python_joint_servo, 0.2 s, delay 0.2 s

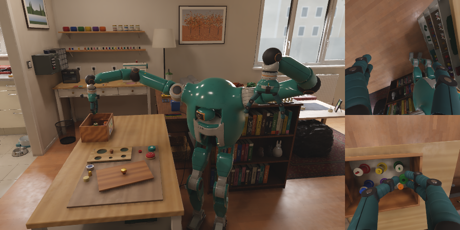R joints 59 114 -62 53 -66 84 -69, 292 -786 145, -9 -12 -99, -86 -48 14, 11, tips 0 -15 145, 12 12 147, -12 14 146. L joints 131 90 -71 99 -63 115 -45, 422 323 337, 0 0 -100, 0 -100 0, 126, tips 0 75 145, 12 -74 147, -12 -74 147. Torso joints 414. Base. Camera 1420 350 662, -85 -40 -34, -42 91 -1
right.servo_j([1.022, 1.993, -1.081, 0.931, -1.158, 1.462, -1.210])
right.gripper.move(0.011)
right.move_thumb(0.000, -0.015, 0.145)
right.move_index(0.012, 0.012, 0.147)
right.move_middle(-0.012, 0.014, 0.146)
left.servo_j([2.282, 1.575, -1.240, 1.736, -1.091, 2.000, -0.781])
left.gripper.move(0.126)
left.move_thumb(0.000, 0.075, 0.145)
left.move_index(0.012, -0.074, 0.147)
left.move_middle(-0.012, -0.074, 0.147)
torso.move(0.414)
base.move(0.000, 0.000, 0.000)

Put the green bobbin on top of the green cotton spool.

right.servo_j([1.023, 1.992, -1.077, 0.932, -1.164, 1.465, -1.207])
right.gripper.move(0.000)
right.move_thumb(0.000, -0.008, 0.142)
right.move_index(0.012, 0.007, 0.145)
right.move_middle(-0.012, 0.008, 0.144)
left.servo_j([2.281, 1.573, -1.242, 1.731, -1.092, 2.001, -0.785])
base.move(0.003, 0.001, -0.001)
